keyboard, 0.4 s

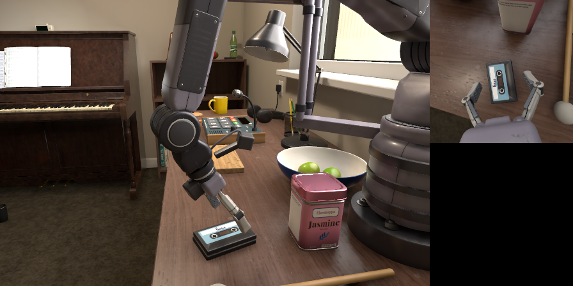R 22 271 433, 40 88 26, 53 1 -85, 79. Camera 1091, 0 30 95, 100 1 0

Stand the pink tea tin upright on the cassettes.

> d60 r16 s28 i8 q23 l4 z13
